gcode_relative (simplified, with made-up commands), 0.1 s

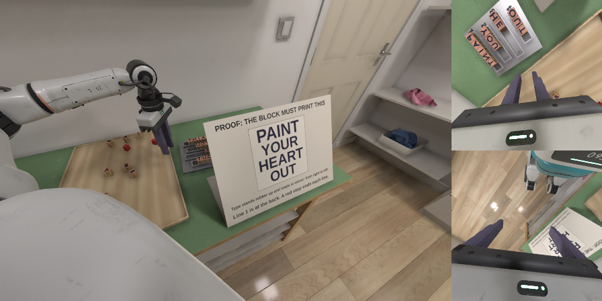R 343 -146 377, 0 0 -100, 0 100 0, 128. L 379 470 79, 2 0 -100, -90 -44 -2, 31. Base. Head 34 43. Camera 139 46 464, 61 41 -68, 56 -83 0

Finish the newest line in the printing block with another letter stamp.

T2 G91 G1 X-21.0 Y10.5 Z-0.1 A0.0 B0.2 C-5.2 S30.7
